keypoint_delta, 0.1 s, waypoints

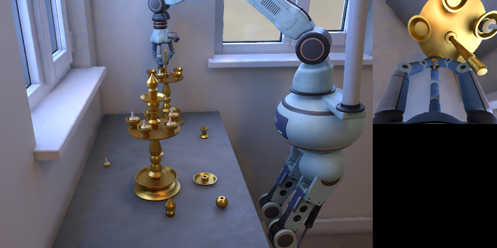R -108 391 1615, 1 100 2, -94 2 -34, 15, tips 0 -16 147, 13 8 147, -14 7 147. Base. Camera 648, 0 39 92, 100 1 0

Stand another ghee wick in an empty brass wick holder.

R489470480506500502498500498t500499500i501500500m499501500 B500500500
